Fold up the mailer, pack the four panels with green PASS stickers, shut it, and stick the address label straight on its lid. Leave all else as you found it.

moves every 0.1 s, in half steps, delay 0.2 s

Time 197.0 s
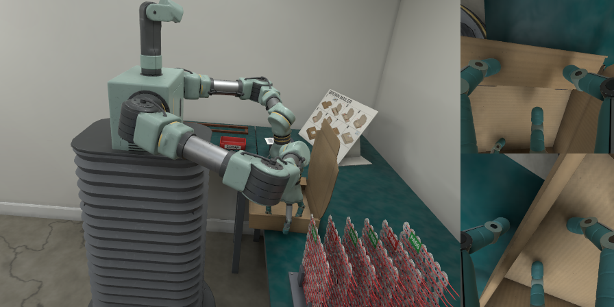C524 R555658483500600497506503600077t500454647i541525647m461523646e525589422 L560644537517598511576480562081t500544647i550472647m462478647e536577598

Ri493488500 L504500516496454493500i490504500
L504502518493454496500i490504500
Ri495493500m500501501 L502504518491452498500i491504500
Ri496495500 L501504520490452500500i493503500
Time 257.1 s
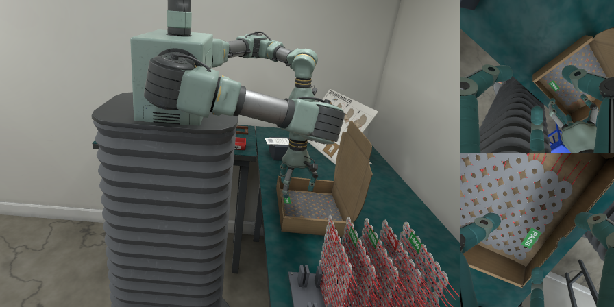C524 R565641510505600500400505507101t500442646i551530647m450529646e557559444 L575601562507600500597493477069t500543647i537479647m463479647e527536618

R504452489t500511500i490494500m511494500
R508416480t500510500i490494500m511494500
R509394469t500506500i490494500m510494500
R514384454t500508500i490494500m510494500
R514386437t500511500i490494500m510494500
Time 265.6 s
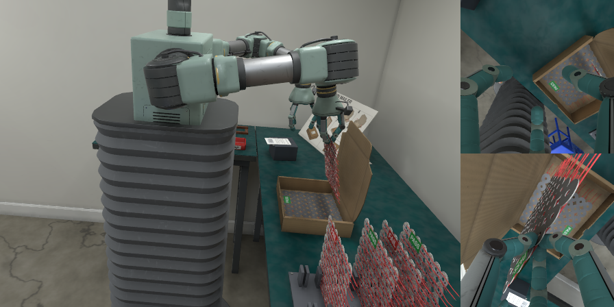C524 R588599509526597498404526507000t500493646i505506644m496506645e558528442 L575601562507600500597493477069t500543647i537479647m463479647e527536618

R505556497500500492500
R501544498500498492500
R501534498501500494500
R499524496501500494500
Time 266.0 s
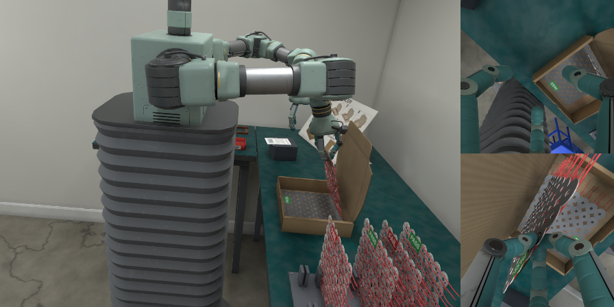C524 R589611509531595498405531507000t500493646i505506644m496506645e559535443 L575601563507600500597493477069t500543647i537479647m463479647e527536618

R500516498
R500508498499500496500
hold
hold
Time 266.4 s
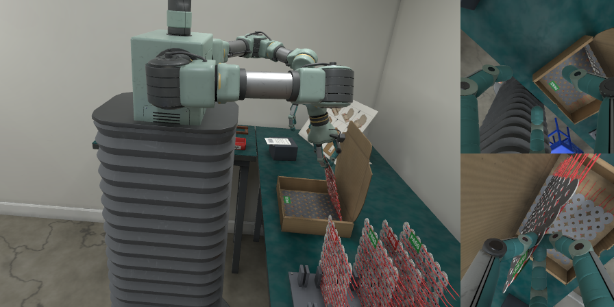C524 R590616509534594498406534506000t500493646i505506644m496506645e559538444 L575601562507600500597493477069t500543647i537479647m463479647e527536618

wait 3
R497496497
R497496495
hold
hold
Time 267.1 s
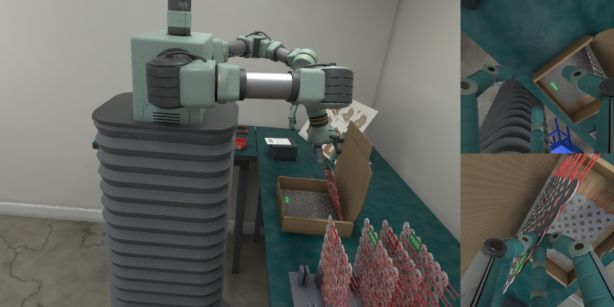C524 R590616508534594497406534506000t500493646i505506644m496506645e559538444 L575601563507600500597493477069t500543647i537479647m463479647e527536618

hold
R496496499t500525483i474482476m527482475
R494498499t500509495i490493493m510493493
R491498498t500499500i501500500m499500500
R487500499t500498500i502501500m498501500
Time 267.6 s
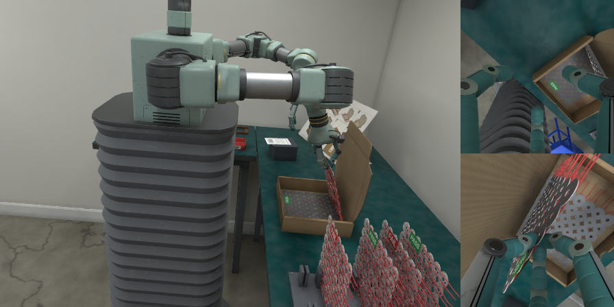C524 R590616508534594497406534506000t500492646i505506644m496506645e559538444 L575601562507600500597493477069t500543647i537479647m463479647e527536618

R479506499t500497500i502501500m498501500
R471510499t500497499i503502499m497502499
R467516500t500487499i511505501m489505500
R467518500t500480500i520509502m481508501
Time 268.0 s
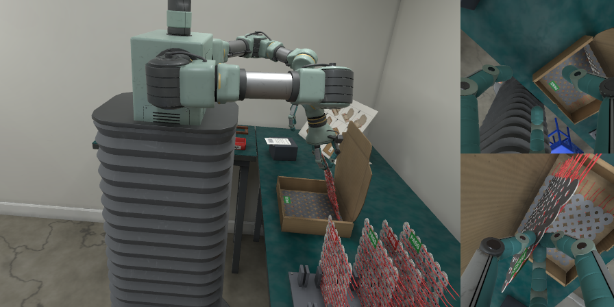C524 R588617508534594497406534506006t500489647i508508645m493508646e559538444 L574601563507600500597493477069t500543647i537479647m463479647e527536618

R467520500t500475500i525512502m476511501
R469520499t500474500i526513501m474513501
R469520499t500474500i526514500m474513500
R471522501t500481500i519510500m481510500
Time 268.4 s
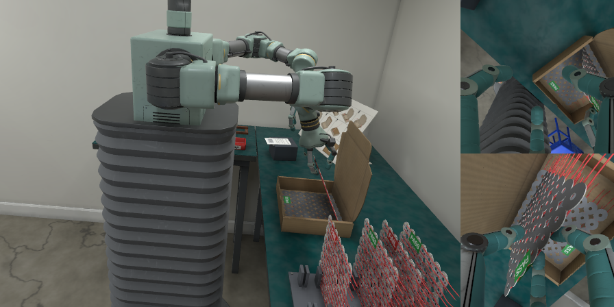C524 R582621509534594497406534506051t500465646i529518647m473517646e559540444 L575601563507600500597493477069t500543647i537479647m463479647e527536618

R471522501500500502500
R471524499501500504500
R475526498501500506500m498501500
R477528497502500508500
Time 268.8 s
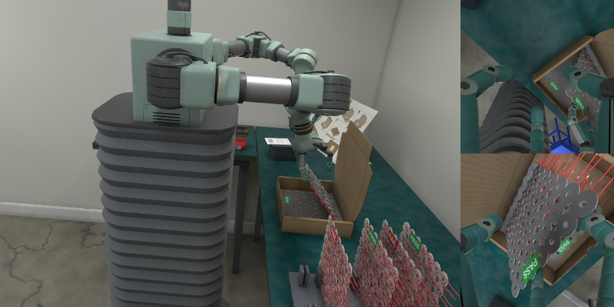C524 R578625509534594497406534506099t500443646i550530647m451529647e559544445 L575601563507600500597493477069t500543647i537479647m463479647e527536618

R477528499500500508500i501500500
R477528499500500508500
R480528501500500508500
R481530498502500508500
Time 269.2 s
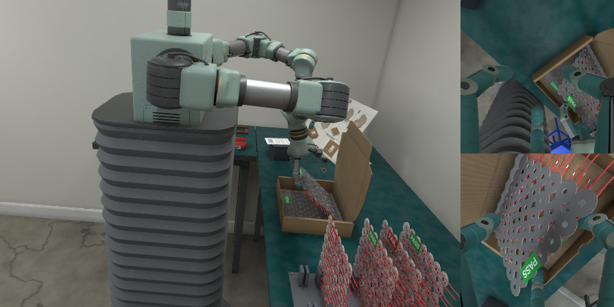C524 R574630509530596498405530507101t500442646i551530647m450529647e559548446 L575601562507600500597493477069t500543647i537479647m463479647e527536618

R485528499502500510500
R485530497500500510500
R487530499501500512500
R487530499501500512500m499499500
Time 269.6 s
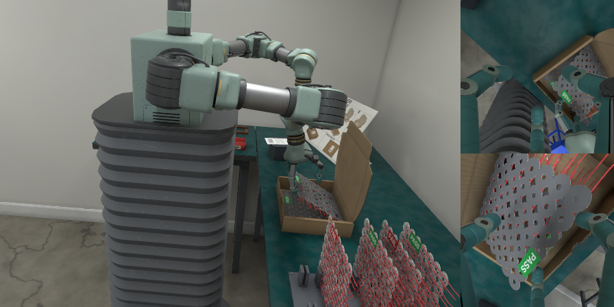C524 R571636510524597498403524507101t500442646i552530647m450529647e558553445 L574601563507600500597493477069t500543647i537479647m463479647e527536618

R489530498501500512500
R491528498501500512500
R491528498500500510500
R491524498502500510500
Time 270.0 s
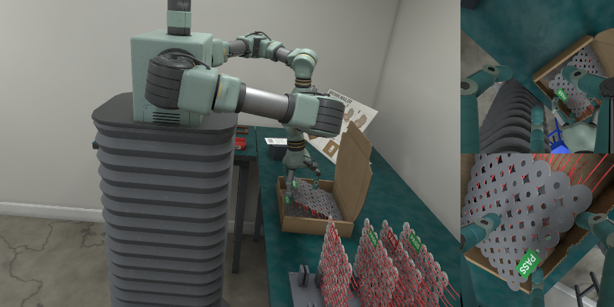C524 R569642510517599499402517507101t500442646i552530647m450529647e557558445 L575601563507600500597493477069t500543647i537479647m463479647e527536618

R493524497502500510500
R493524497502500510500
R493522497500500508500m500498500
R491520498499500506500i501499499
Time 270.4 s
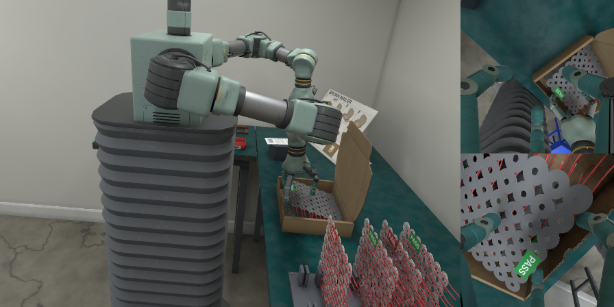C524 R567647510510599500401510507102t500442646i552530647m449530647e556562445 L574601563507600500597493477069t500543647i537479647m463479647e527536618

R490516500
R489514498501500504500
R487510499
R489506498
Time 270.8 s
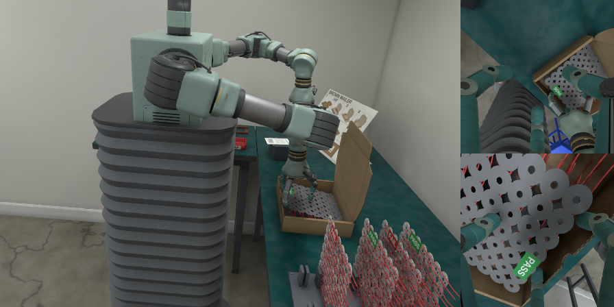C524 R566651510507600499400507507101t500442646i552530646m449529647e555565446 L575601563507600500597493477069t500543647i537479647m463479647e527536618

R487494499i500501501m501500500
R487480499i499502501
R487462499
R491446498m501501500
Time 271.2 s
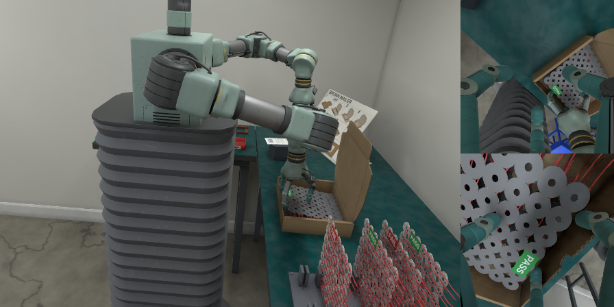C524 R565651510505600500400505507101t500442646i553529646m449527647e555565445 L575601562507600500597493477069t500543647i537479647m463479647e527536618

R493446497i500502500m500501500
R498452499i500501500
R498470499i499499500
hold
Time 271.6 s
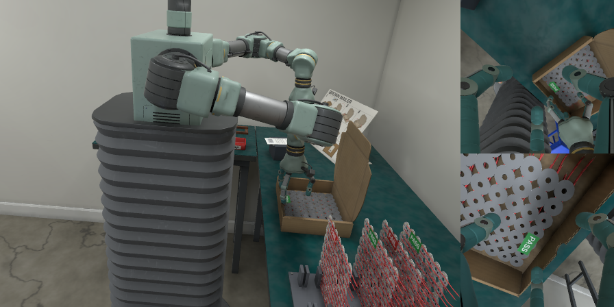C524 R564643510506600500400506507101t500442646i552531647m450528647e557559444 L574601563507600500597493477069t500543647i537479647m463479647e527536618

hold
Ri499499500
hold
R498494499t500504500i497498500m504498500
R501476494t500511500i490494500m510494500
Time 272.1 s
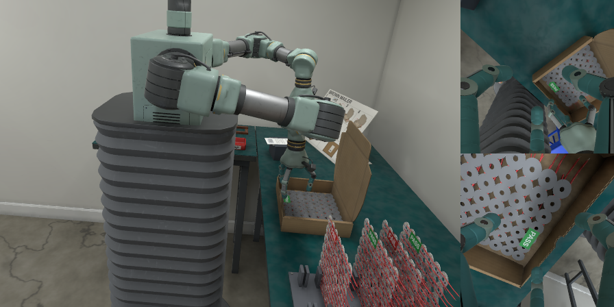C524 R564641510505600500400506507100t500442646i551529647m450529647e557558444 L575601563507600500597493477069t500543647i537479647m463479647e527536618

R504450489t500511500i490494500m510494500
R508416480t500508500i490494500m510494500
R511392469t500507500i490494500m511494500
R513382450t500511500i490494500m511494500
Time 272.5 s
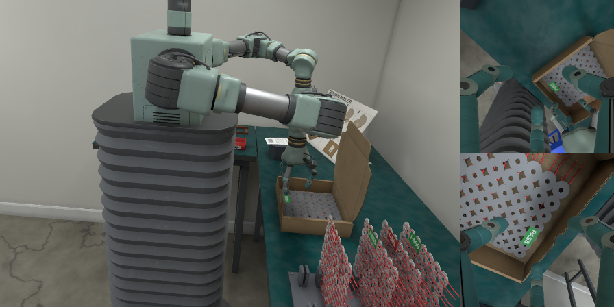C524 R564634509506600500400506507078t500453646i541524647m460523647e558553442 L575601563507600500597493477069t500543647i537479647m463479647e527536618

R515384433t500511500i489494500m511494500
R515398414t500512500i489494500m511494500
R514408402t500512500i490494500m506497500
R511420392t500505500i495497500m505497500
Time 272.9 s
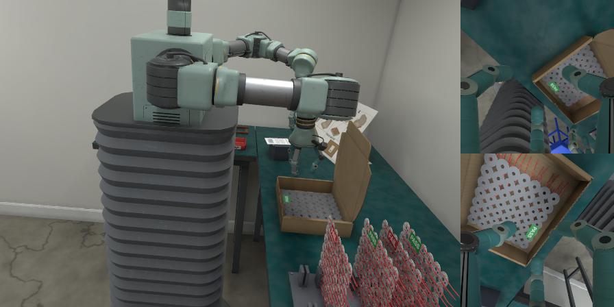C524 R567614498506600500400506507050t500466647i529517647m472516647e559538430 L575601563507600500597493477069t500543647i537479647m463479647e527536618

R510428387t500505500i496498500m503498500
R509438381t500503499i495497498m505497498
R508444377t500509497i488493495m511493495
R509452374t500502499i496498499m503498499
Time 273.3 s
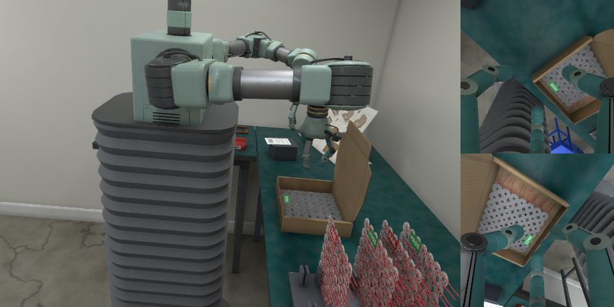C524 R569602479506600500400506507035t500474646i522513647m478513646e555528411 L575601562507600500597493477069t500543647i537479647m463479647e527536618

R511458372t500505499i494496498m507496498
R514468369t500497502i506503503m495503503
R518478368i506503502m495503502
R524488369
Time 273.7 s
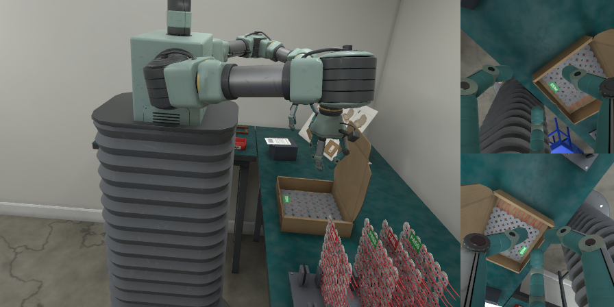C524 R571594457506600500400506507022t500479645i516509645m484509644e546523391 L574601562507600500597493477069t500543647i537479647m463479647e527536618

R531494369499500502500m497502501
R535500370
R537502372499498504500
R539504371499498504500
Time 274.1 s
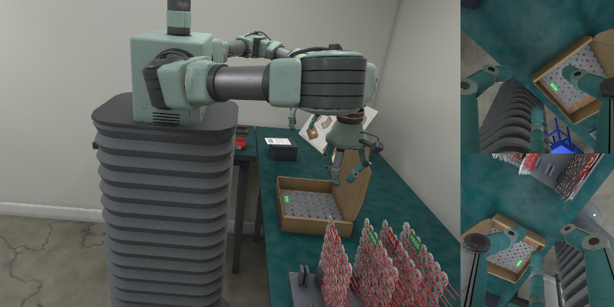C524 R577593434504600500400504507033t500476647i521512646m479512647e535522376 L574601562507600500597493477069t500543647i537479647m463479647e527536618

R542504373
R542508373499500504500
R541512379499498504500
R532530402e496516493
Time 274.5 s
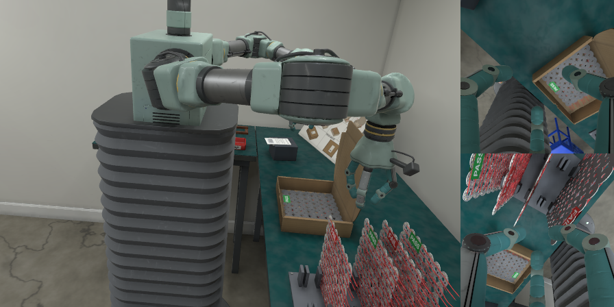C524 R584594412502600500400502506033t500476647i521512646m478512647e528524368 L575601562507600500597493477069t500543647i537479647m463479647e527536618

R521548433500498502500e504522499
R510554465
R503546487
R500526498
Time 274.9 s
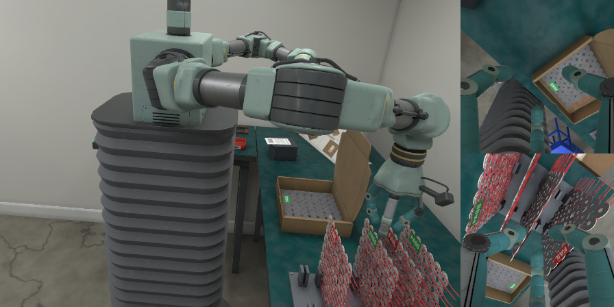C524 R589601398500600501400500505033t500475647i522512646m478512647e527527367 L575601562507600500597493477069t500543647i537479647m463479647e527536618

hold
hold
R496498501
hold
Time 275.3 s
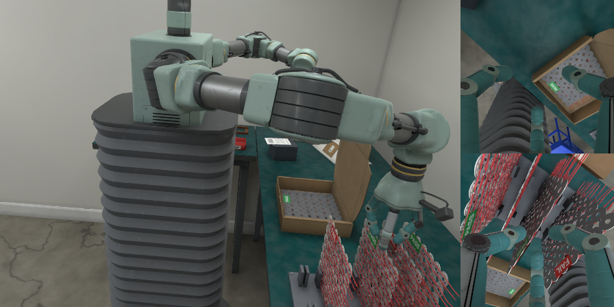C524 R589605397500600500400500505033t500475647i522512646m478512647e527529367 L574600562507600500597493477069t500543647i537479647m463479647e527536618

hold
hold
R499498502
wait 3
R496512501t500504500i497498500m504498500
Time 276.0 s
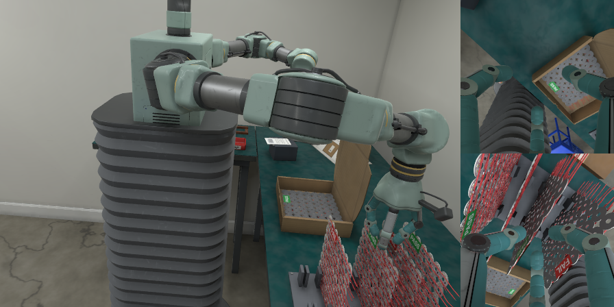C524 R589605397500600500400500505033t500475647i522512646m478512647e527529367 L575601562507600500597493477069t500543647i537479647m463479647e527536618

R494526499498500500500t500505500i496498500
R494538499t500505500i496498500m505497500
R496538499t500505500i496498500m505497500
R498530500t500505500i496498500m505497500
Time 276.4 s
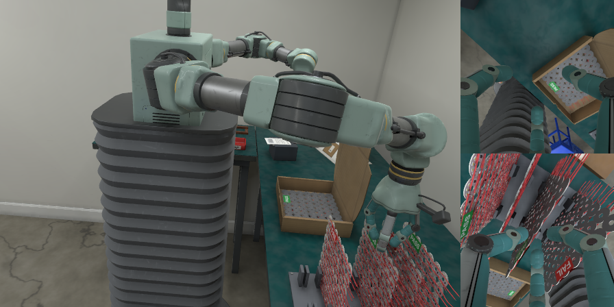C524 R589609397500600500400500505025t500480647i518511647m482510647e528531367 L574601562507600500597493477069t500543647i537479647m463479647e527536618

R500516500t500505500i496498500m505497500
Rt500505500i496497500m505497500
R500498500t500505500i496497500m505497500
Rt500505500i496497500m505497500
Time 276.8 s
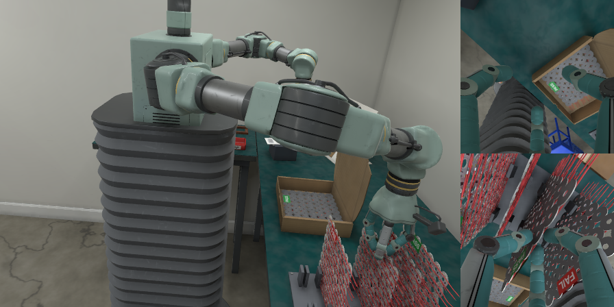C524 R589613397500600500400500505014t500486647i514508647m488507647e528533367 L575601562507600500597493477069t500543647i537479647m463479647e527536618

R500498500t500503500i495498500m505497500
Rt500500499i497499500m506496499
Rt500507497i493496496m508494495
Rt500520488i479487484m522486482
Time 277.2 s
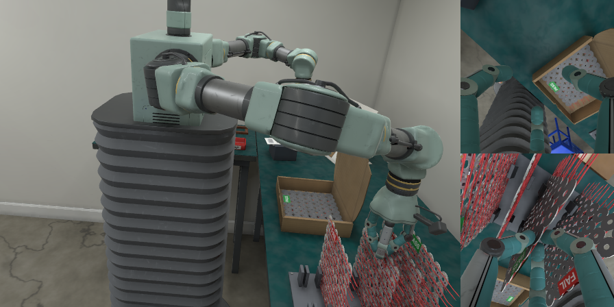C524 R589613397500600500400500505006t500488647i510506647m492506648e529533367 L574601562507600500597493477069t500543647i537479647m463479647e527536618

Rt500531479i468481470m532480468
Rt500533475i467479466m534478463
R496494501i467480466
R496480501m532478464
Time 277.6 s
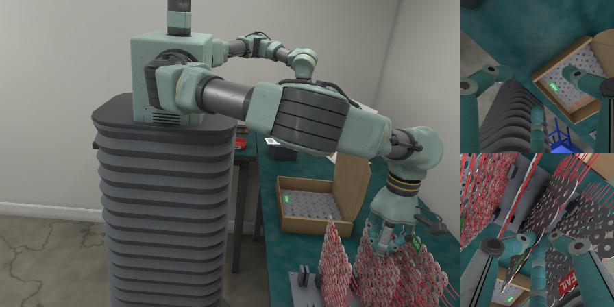C524 R589614397500600500400500505000t500491646i506505644m496505645e529534367 L575601562507600500597493477069t500543647i537479647m463479647e527536618

R498464500t500531477m534478463
R498438500
R498420500
R498394500
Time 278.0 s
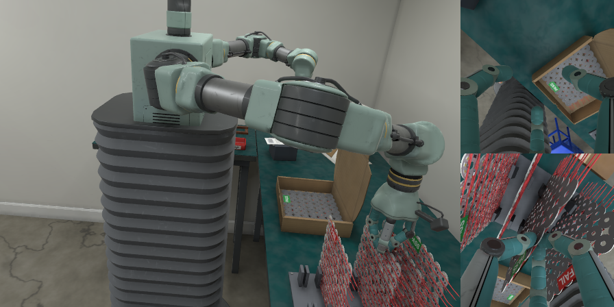C524 R589609397500600500400500505000t500491646i506505644m496505645e528531367 L575601562507600500597493477069t500543647i537479647m463479647e527536618

R498378500
R498364500
R497362503
R497362503
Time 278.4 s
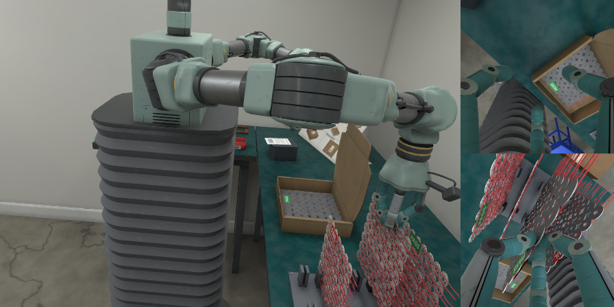C524 R589589397500600500400500505000t500491646i506505644m496505645e526521367 L575601562507600500597493477069t500543647i537479647m463479647e527536618

R493366506
R477382524
R459404551
R450442584500502500500
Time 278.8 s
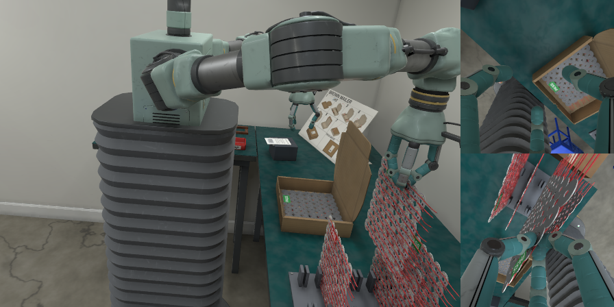C524 R589566399500600500400500505000t500491646i506505644m496505645e524509370 L575601562507600500597493477069t500543647i537479647m463479647e527536618

R456472609
R468494625500502498500
R480500634
R489502634501502498500
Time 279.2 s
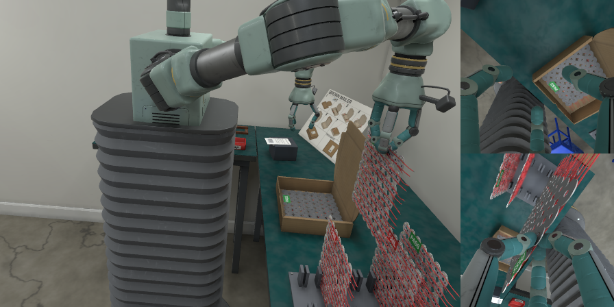C524 R581559416500600499400501506000t500491646i506505644m496505645e525504373 L574600562507600500597493477069t500543647i537479647m463479647e527536618

R495502635501502498500e559490574
R499502634501502496500
R501502633501500496500
R505502632501500494500
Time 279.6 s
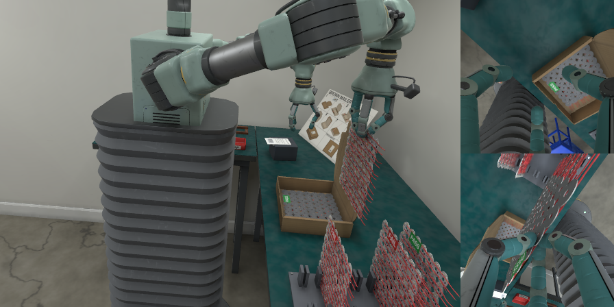C524 R581560439502600499400502507000t500491646i506505644m496505645e535502385 L575601562507600500597493477069t500543647i537479647m463479647e527536618

R509504632501500494500
R511504631501502494500
R511508631501502494500
R508516630502500491500
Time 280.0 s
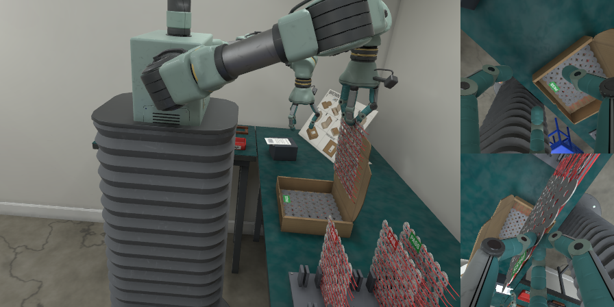C524 R583561463505600499400505507000t500491646i506505644m496505645e544502402 L575601562507600500597493477069t500543647i537479647m463479647e527536618

R507528626502500489500
R506540622502500489500
R507552616500500490500
R505566608499500488500
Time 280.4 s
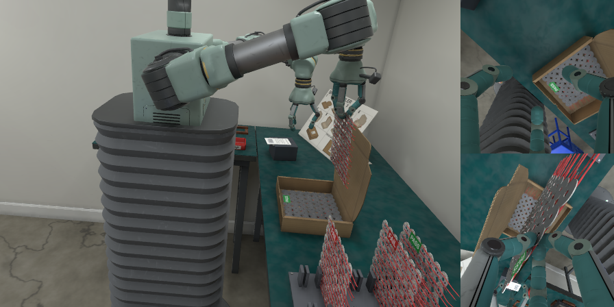C524 R585566486510599499401510507000t500491646i506505644m496505645e551504422 L575601563507600500597493477069t500543647i537479647m463479647e527536618

R503580598501500485500
R500598576500500484500
R500612551500500484500
R501620529501500485500
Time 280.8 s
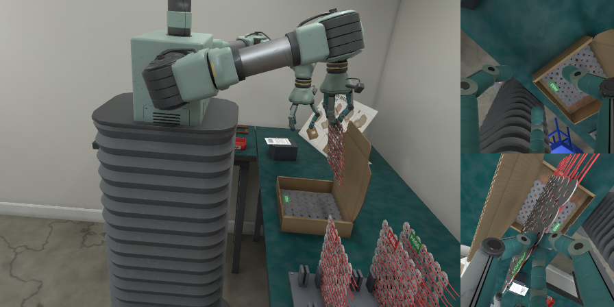C524 R587579504518598498402518507000t500491646i506505644m496505645e555512438 L575601563507600500597493477069t500543647i537479647m463479647e527536618

R503618514501500485500
R503604505501500487500
R506584499499498488500
R505566497500500490500
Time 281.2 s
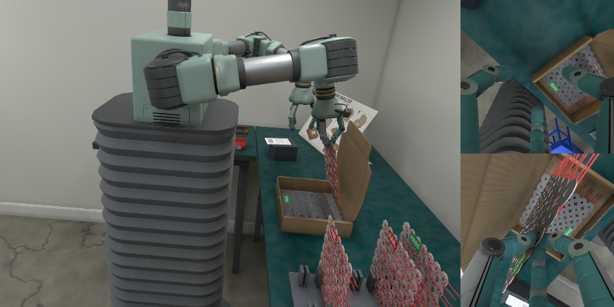C524 R588600508526597497404526507000t500491646i506505644m496505645e558525443 L575601562507600500597493477069t500543647i537479647m463479647e527536618

R505554497500500492500
R501544498500500492500
R501534498
R500524498501500494500
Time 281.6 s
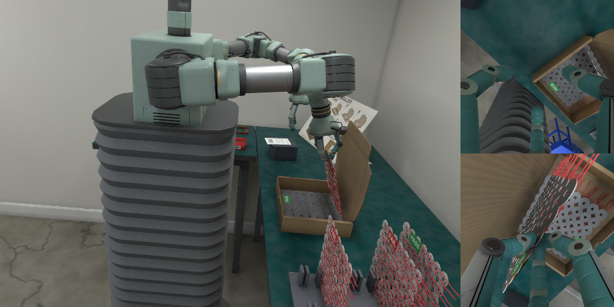C524 R589612508531595497405531507000t500491646i506505644m496505645e559533444 L575601563507600500597493477069t500543647i537479647m463479647e527536618

R500516498501500496500
R497508497
R497500497500500498500
hold
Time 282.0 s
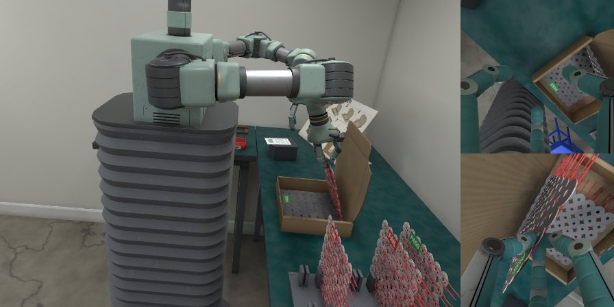C524 R590616508534594497406534507000t500491646i506505644m496505645e559535445 L575601563507600500597493477069t500543647i537479647m463479647e527536618

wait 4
R499496496
hold
hold
R495498497t500517490i481488486m520487484
